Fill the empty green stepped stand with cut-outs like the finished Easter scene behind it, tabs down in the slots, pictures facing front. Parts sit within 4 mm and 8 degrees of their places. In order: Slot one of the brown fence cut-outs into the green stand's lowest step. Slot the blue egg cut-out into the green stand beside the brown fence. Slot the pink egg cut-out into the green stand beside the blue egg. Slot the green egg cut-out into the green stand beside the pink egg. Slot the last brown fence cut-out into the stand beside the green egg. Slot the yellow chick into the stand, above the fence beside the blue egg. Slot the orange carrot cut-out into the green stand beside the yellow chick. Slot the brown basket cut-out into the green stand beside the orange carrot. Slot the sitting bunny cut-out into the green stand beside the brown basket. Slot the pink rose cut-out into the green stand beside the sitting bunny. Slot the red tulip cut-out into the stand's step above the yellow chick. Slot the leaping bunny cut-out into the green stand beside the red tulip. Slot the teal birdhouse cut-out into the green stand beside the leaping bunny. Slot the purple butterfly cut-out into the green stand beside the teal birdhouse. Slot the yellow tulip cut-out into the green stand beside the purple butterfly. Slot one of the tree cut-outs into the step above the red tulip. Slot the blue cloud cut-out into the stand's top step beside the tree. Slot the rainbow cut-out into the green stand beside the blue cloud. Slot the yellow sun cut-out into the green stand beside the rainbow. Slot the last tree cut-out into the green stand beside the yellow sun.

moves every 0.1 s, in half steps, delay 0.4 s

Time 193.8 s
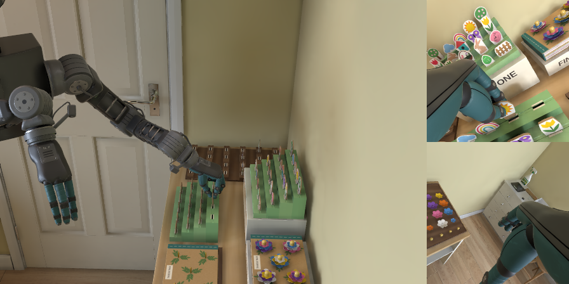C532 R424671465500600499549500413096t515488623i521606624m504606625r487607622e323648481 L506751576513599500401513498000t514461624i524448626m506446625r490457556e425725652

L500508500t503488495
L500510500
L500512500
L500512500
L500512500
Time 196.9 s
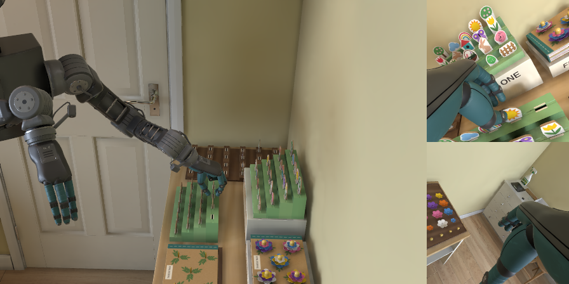C532 R424671465500600499549500413096t515488623i521606624m504606625r487607622e323648481 L506748578513599501401513493015t514468624i524438625m506438625r490460566e426726651

L546516607502504500500e470478542
L546518607e472476541
L546518607502504498500e478478536
L546520607502504498500e483480529
L544520606502504498500e488478526
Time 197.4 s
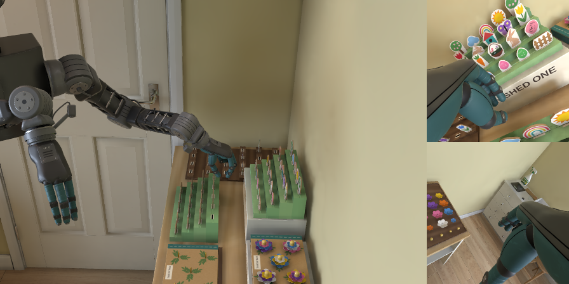C532 R424671465500600499549500413096t515488623i521606624m504606625r487607622e323648481 L515745600513599501401513494016t515468624i524438626m506438625r490460566e421722659

L546518607502504498500
L546518607502504498500
L546518607502504500500
L546518607502504500500
L546518605502504498500
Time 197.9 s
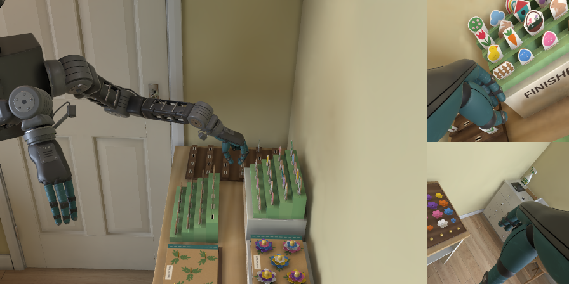C532 R424671465500600499549500413096t515488623i521606624m504606625r487607622e323648481 L527750627513599503401513499016t515468624i524438626m506438625r490460566e416716668

L544520604502504498500
L544520604502504498500
L544518606
L544518604500502500500
L541520599502502500500
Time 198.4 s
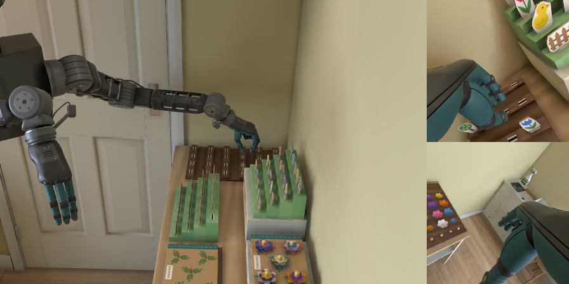C532 R424671465500600499549500413096t515488623i521606624m504606625r487607622e323648481 L539755654513599504401513503016t515468624i524438626m506438625r490460566e419710672

L538520586
L528518568
L519516543
L511512525
hold
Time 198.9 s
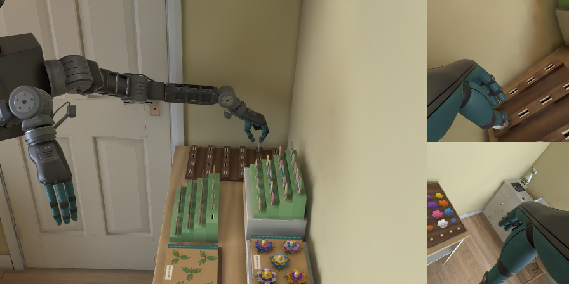C532 R424671465500600499549500413096t515488623i521606624m504606625r487607622e323648481 L551760681513599505401513506016t515468624i524438626m506438625r490460566e431703671

L499502504
hold
hold
L500510500500502500500
L500522500
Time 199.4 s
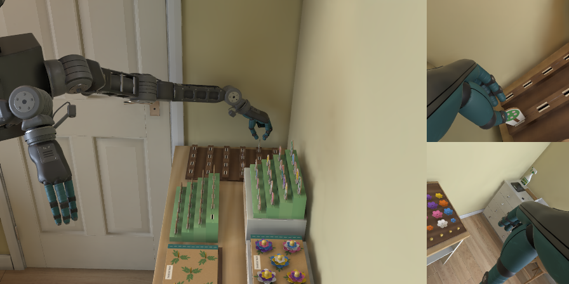C532 R424671465500600499549500413096t515488623i521606624m504606625r487607622e323648481 L555763689513599505401513505016t515468624i524438626m506438625r490460566e440701666

L500530500
L500532500498500498500t500495500i500506500m500505500
L500526500
L498520500500500500500t500495500i500506500m500505500
Lt500495500i500507500m500505500
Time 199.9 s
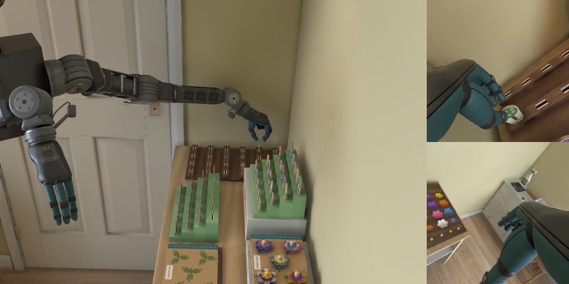C532 R424671465500600499549500413096t515488623i521606624m504606625r487607622e323648481 L554766689513599505401513506016t515468624i524438626m506438625r490460566e440701665

Lt500496500i500506500m500505500
Lt500496500m500505500
Lt501498499m500501499
L500502500t501493497i499504498m500502498r500500499
Lt501489495i498506497m499503497r500500497
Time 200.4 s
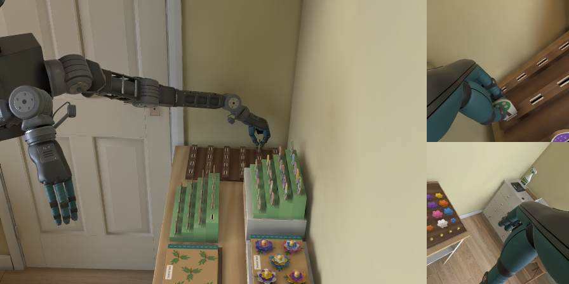C532 R424671465500600499549500413096t515488623i521606624m504606625r487607622e323648481 L554771689514599505401514506002t515462624i524446626m506444626r490460566e442703662

Lt501488496i498506497m499504498
L500498500r500500497
L500488500r500500497
L500474500i498507498
L497454497r500500497e477484532
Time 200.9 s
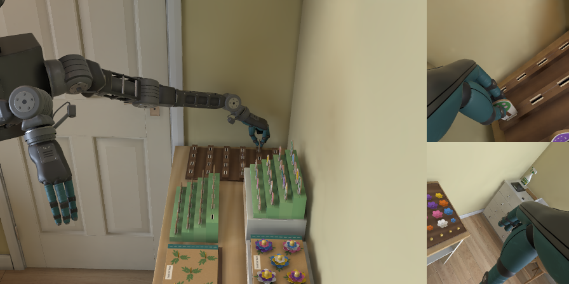C532 R424671465500600499549500413096t515488623i521606624m504606625r487607622e323648481 L554771689514599505401513506000t515461624i524448626m506447624r490460564e442703662

L490436488
L475428466r500499497
L458432441
L444446422e422524530
L438458410r500499498e428538513
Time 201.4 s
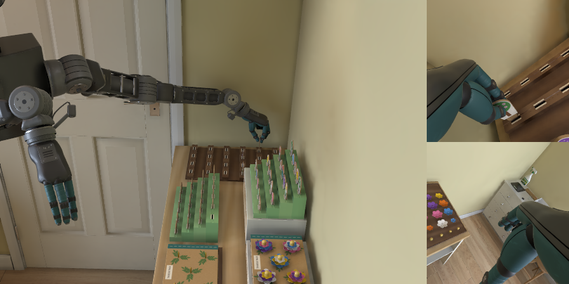C532 R424671465500600499549500413096t515488623i521606624m504606625r487607622e323648481 L554764689514599505401514506000t514461624i524448626m506446625r490460560e440702666

L435468404498498502500
L435472404
L437476404500498502500
L438478400
L443478397498498500500
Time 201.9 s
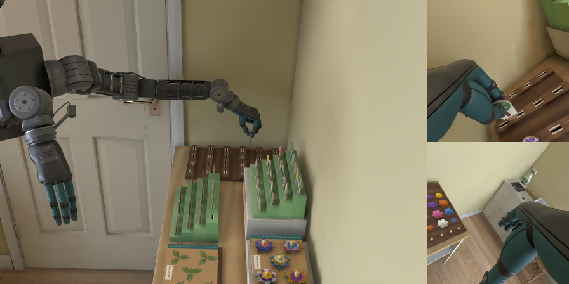C532 R424671465500600499549500413096t515488623i521606624m504606625r487607622e323648481 L541749671514599505401514506000t514461624i524448626m506446625r490458557e422704675

L447478396498498500500
L454478393500498502500
L463478391500498502500e513512487
L472476387e528512484
L474476386500498502500e542512479
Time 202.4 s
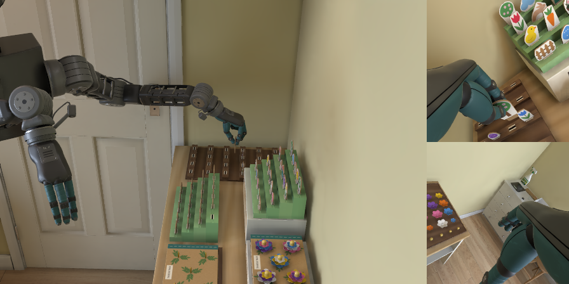C532 R424671465500600499549500413096t515488623i521606624m504606625r487607622e323648481 L525743646514599505401514504000t514461624i524448626m506446625r490458556e410709675

L477478384500498502500e551512472
L478478387500498500500e558508470
L480478387500498500500e565504465
L478476387500498502500e572502461
L479476385500498502500e578496454
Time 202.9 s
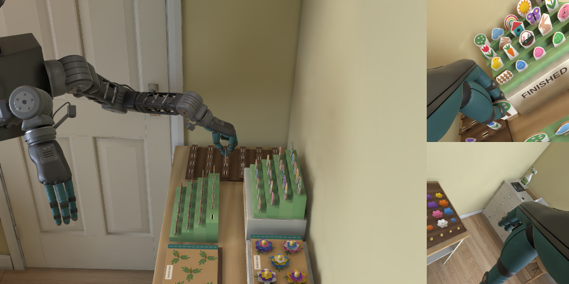C532 R424671465500600499549500413096t515488623i521606624m504606625r487607622e323648481 L516737618513599505401513501000t514461624i524448626m506446625r490458556e413714671

L478482387e579494448
L480492389500498500500e576492443
L481508393e566494441
L482534408e547500447
L486558427e524508458
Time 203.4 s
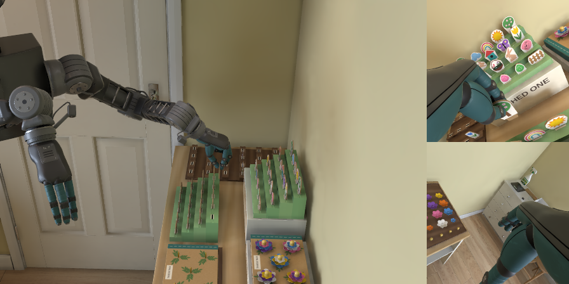C532 R424671465500600499549500413096t515488623i521606624m504606625r487607622e323648481 L510731588513599505401513499000t514461624i524448626m506446625r490458556e430715661

L490574455e504514474
L495572476e490516488
L498558491e486514497
L500536498e490508500
L500518500e496504501
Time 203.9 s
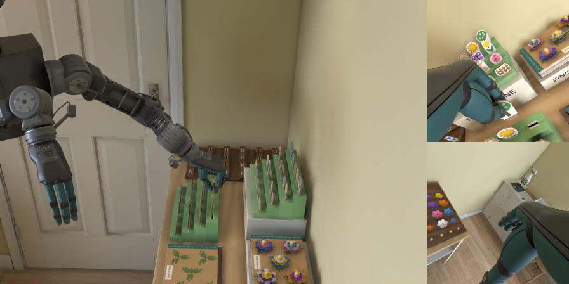C532 R424671465500600499549500413096t515488623i521606624m504606625r487607622e323648481 L506739565513599505401513498000t514461624i524448626m506446625r490458556e445714648

hold
hold
hold
L500500500500498500500
L500500498500494500500
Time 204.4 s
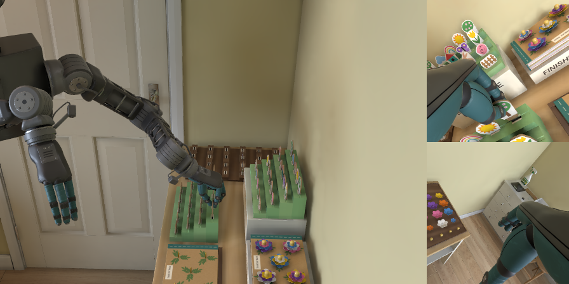C532 R424671465500600499549500413096t515488623i521606624m504606625r487607622e323648481 L506749563513599505401513499000t514461624i524448626m506446625r490458556e443717646

L500502498500492500500
L500504498
L500506500500498500500
L500506500
L500506500
L500508500
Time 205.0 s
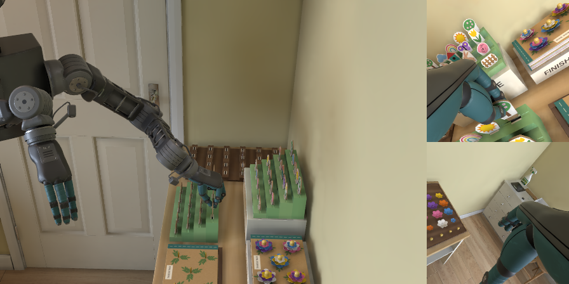C532 R424671465500600499549500413096t515488623i521606624m504606625r487607622e323648481 L506749563513599505401513495000t514461624i524448626m506446625r490458556e443717645

L500510500
L500512500
L500512500
L498510500
L498506500
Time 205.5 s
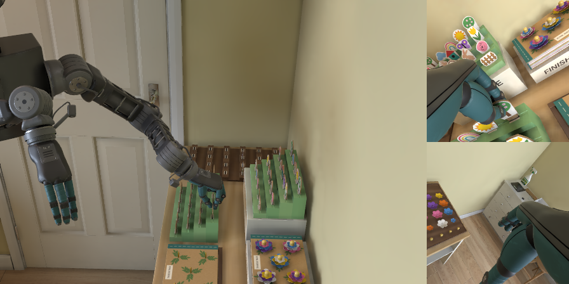C532 R424671465500600499549500413096t515488623i521606624m504606625r487607622e323648481 L506751563513599505401513494000t514461624i524448626m506446625r490458556e443718645

hold
hold
Lt501491497i499505498m500503499r500499500
Lt500496499i500502499m500501499
Lt500501500i500499500m500499500r500501500
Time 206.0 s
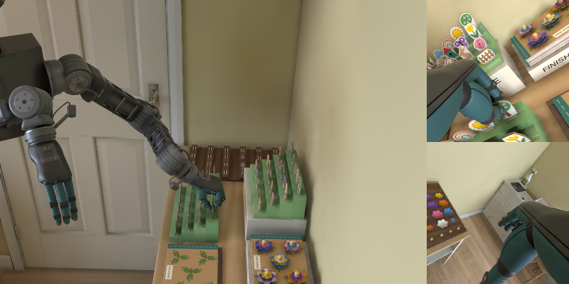C532 R424671465500600499549500413096t515488623i521606624m504606625r487607622e323648481 L505754563513599505401513494000t514461624i524448626m506446625r490458556e442719645

Lt500503500i500497500m500497500r500501500
Lt500503500i500497500
Li499498500
Lt501500500i499495500r500501503
Li500497500r500501505
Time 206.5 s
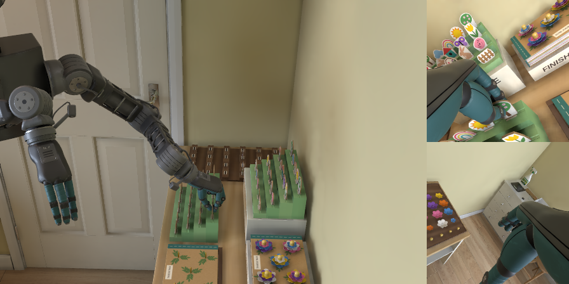C532 R424671465500600499549500413096t515488623i521606624m504606625r487607622e323648481 L505754563513599505401513494000t514461624i524448626m506445625r490457556e442719645

L498500500t501500500r500501505
L498496500r500501506
L498490502t500504500i500497499m500496500r500501505
L500476500t500505500i500496499m500495500
L500462500t500503500i500497500m500496500r500500502
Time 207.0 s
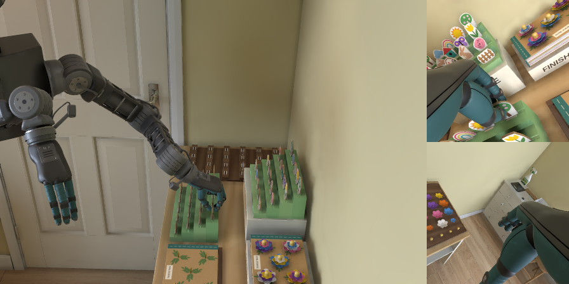C532 R424671465500600499549500413096t515488623i521606624m504606625r487607622e323648481 L505754563513599505401513494006t515464624i523442626m506443625r490459559e442719645

L500446510t500513500i500486500m500487500
L500438527t500524500i499481501m500476500e507480522
L498446557t500533500i500469500m500470500
L498458584t501533499i500466499m500466500
L495476605
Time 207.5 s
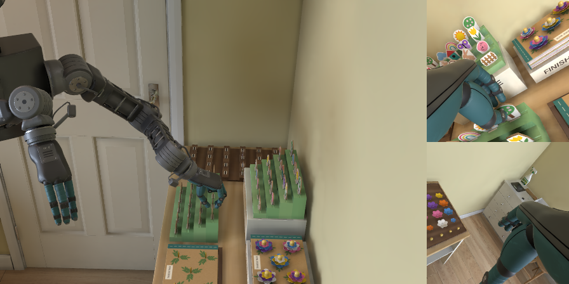C532 R424671465500600499549500413096t515488623i521606624m504606625r487607622e323648481 L505749563513599505401513494014t515468624i524439625m506439625r490460565e443718645

L496488612t500513498
L495496614i500497499
L495498614e413492560
L495498614e412486556
L497496614e411484548
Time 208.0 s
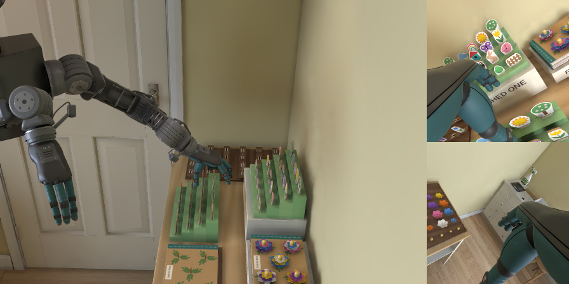C532 R424671465500600499549500413096t515488623i521606624m504606625r487607622e323648481 L504737579513599505401513495095t515507624i524397625m506398626r490460566e437715657

L497498614e412486538
L496498612e410506517
L496498612e415512504
L494498607e424520491
L497498598e440512493
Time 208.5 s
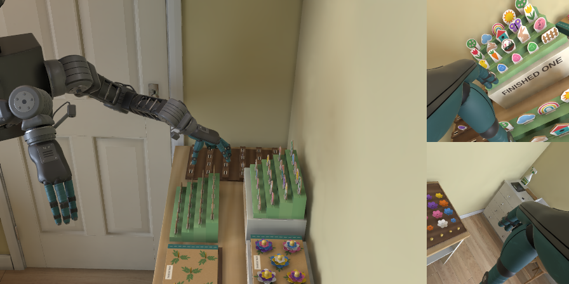C532 R424671465500600500549500413096t515488623i521606624m504606625r487607622e323648481 L503736608512599505401513495096t515512623i524394624m506394625r490460566e414712672

L496500581
L497498559e473498502
L498500538e483506494
L500500516498500500500e492510492
L501500504
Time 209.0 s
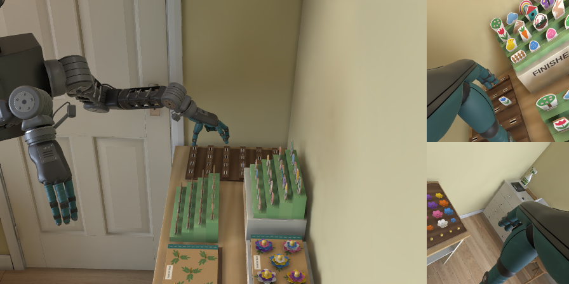C532 R424671465500600499549500413096t515488623i521606624m504606625r487607622e323648481 L503736636513599505401513495096t515512623i524394624m506394625r490460566e394715673

hold
hold
hold
hold
hold
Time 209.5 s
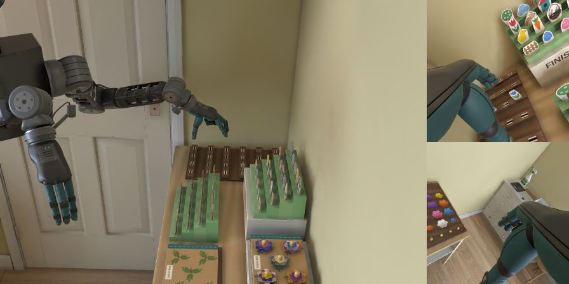C532 R424671465500600499549500413096t515488623i521606624m504606625r487607622e323648481 L502736645513599505401513495096t515512623i524394624m506394625r490460566e389715672

hold
hold
hold
hold
hold
